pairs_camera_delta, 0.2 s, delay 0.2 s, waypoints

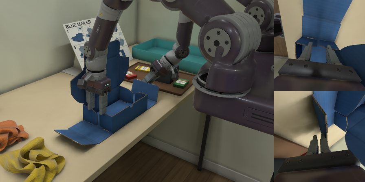R 38 -36 1297, -70 65 30, -50 -14 -85, 13. L -146 63 1027, -4 90 43, -82 -28 50, 47. Base. Camera 586, 4 -90 -43

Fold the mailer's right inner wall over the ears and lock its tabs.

R: position x=-7 y=+33 z=+5 rotation rx=-0.4 ry=-0.5 rz=+0.2 grip=-4 | L: position x=+1 y=+8 z=+1 rotation rx=+0.1 ry=+0.3 rz=-0.7 grip=+1 | base forward=+0 left=+0 turn_left=+0.0
